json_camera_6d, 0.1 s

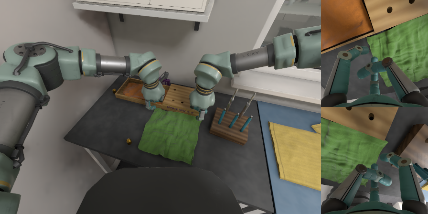R 160 30 620, 4 61 79, 88 36 -32, 28, tips 0 28 102, 20 12 146, -13 8 147. L -20 -14 667, 10 50 86, 98 8 -16, 28, tips 0 -28 103, 20 -12 147, -14 -8 147. Base. Head -1 47. Camera 565, 0 -68 -74
{"right": {"position": [0.160, 0.030, 0.620], "rotation": [0.479, -0.710, 0.516, 0.877, 0.360, -0.319], "gripper": 0.028, "thumb": [0.000, 0.028, 0.102], "index": [0.020, 0.012, 0.146], "middle": [-0.013, 0.008, 0.147]}, "left": {"position": [-0.020, -0.014, 0.667], "rotation": [0.144, -0.864, 0.483, 0.985, 0.077, -0.157], "gripper": 0.028, "thumb": [0.000, -0.028, 0.103], "index": [0.020, -0.012, 0.147], "middle": [-0.014, -0.008, 0.147]}, "base": [0.000, 0.000, 0.000], "head": [-0.013, 0.824]}

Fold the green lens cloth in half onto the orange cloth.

{"right": {"position": [0.151, 0.062, 0.622], "rotation": [0.710, -0.543, 0.449, 0.704, 0.526, -0.477], "gripper": 0.028, "thumb": [0.000, 0.028, 0.102], "index": [0.020, 0.011, 0.146], "middle": [-0.014, 0.008, 0.147]}, "left": {"position": [-0.023, 0.023, 0.662], "rotation": [-0.116, -0.773, 0.624, 0.993, -0.100, 0.060], "gripper": 0.029, "thumb": [0.000, -0.028, 0.102], "index": [0.020, -0.012, 0.147], "middle": [-0.014, -0.008, 0.147]}, "base": [0.000, 0.000, 0.000], "head": [-0.013, 0.824]}
